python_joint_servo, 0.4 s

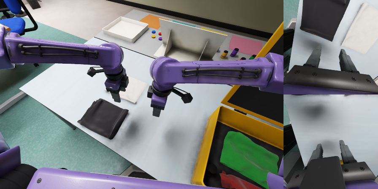R joints 112 28 76 115 -45 -94 33, 390 -34 182, 0 0 -100, 98 -20 0, 52. L joints 132 37 51 115 -40 -81 -16, 442 139 182, 0 0 -100, 99 -17 0, 52. Torso joints 677. Base. Head 6 54. Camera 123 8 643, 58 6 -81, 10 -100 0
right.servo_j([1.956, 0.492, 1.320, 2.014, -0.791, -1.648, 0.573])
right.gripper.move(0.052)
left.servo_j([2.297, 0.648, 0.889, 2.002, -0.706, -1.412, -0.272])
left.gripper.move(0.052)
torso.move(0.677)
base.move(0.000, 0.000, 0.000)
head.move(0.100, 0.950)

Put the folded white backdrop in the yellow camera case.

right.servo_j([1.959, 0.497, 1.316, 2.017, -0.791, -1.647, 0.578])
left.servo_j([2.296, 0.643, 0.890, 1.999, -0.705, -1.412, -0.271])
base.move(0.000, 0.000, 0.109)
head.move(0.100, 0.951)
